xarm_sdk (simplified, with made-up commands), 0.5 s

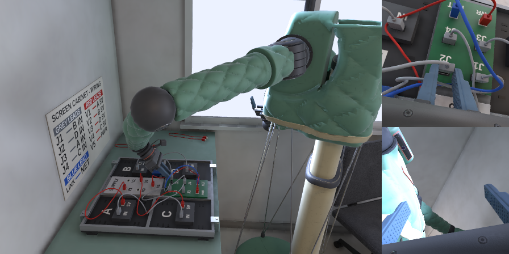R 245 -188 1178, 20 47 86, 98 -15 -14, 110. L 479 407 953, -57 -28 -77, -44 90 1, 21. Base. Camera -108 1272 1664, 44 -80 -41, -87 -48 1
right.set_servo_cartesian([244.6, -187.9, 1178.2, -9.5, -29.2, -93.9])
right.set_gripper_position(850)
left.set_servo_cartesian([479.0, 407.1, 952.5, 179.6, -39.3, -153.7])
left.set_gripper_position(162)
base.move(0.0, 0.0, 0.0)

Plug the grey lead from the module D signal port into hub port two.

right.set_servo_cartesian([244.4, -188.0, 1178.2, -9.4, -29.2, -94.0])
left.set_servo_cartesian([477.2, 406.2, 945.7, 180.0, -32.2, -154.4])
left.set_gripper_position(0)
